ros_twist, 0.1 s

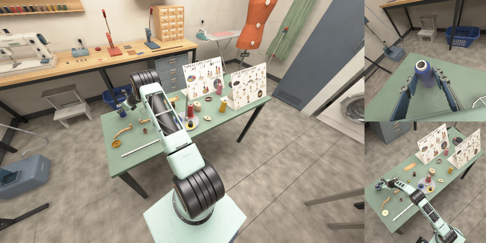R 821 33 74, 66 38 -65, 49 -87 0, 46. Base. Camera -17 87 704, 53 -41 -74, -61 -79 0

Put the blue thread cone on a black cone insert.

twist: {linear: {x: 0.000, y: 0.000, z: 0.000}, angular: {x: 0.00, y: 0.00, z: 0.00}}
gripper: {position: 0.037}
cmd_vel: {linear: {x: 0.000, y: 0.000}, angular: {z: 0.00}}
